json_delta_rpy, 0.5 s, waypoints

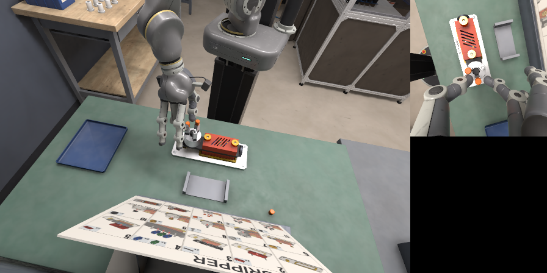R 452 23 153, 3 30 -95, 100 2 4, 22, tips 0 -24 175, 30 104 171, 0 21 177, -30 106 171. Base. Camera 817 231 641, -56 -22 -80, -47 88 9

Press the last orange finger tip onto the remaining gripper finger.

{"arm": {"position": {"x": -3.7, "y": 41.6, "z": 32.8}, "rotation": {"roll": -1.9, "pitch": 0.3, "yaw": 9.7}, "grip": 0.18, "thumb": {"thumb_x": 0.0, "thumb_y": -2.5, "thumb_z": 0.4}, "index": {"index_x": 0.0, "index_y": 21.9, "index_z": -14.9}, "middle": {"middle_x": 0.0, "middle_y": 2.0, "middle_z": 0.4}, "ring": {"ring_x": 0.0, "ring_y": 17.1, "ring_z": -12.7}}, "base": {"forward": 0.0, "left": 0.0, "turn_left": -0.1}}
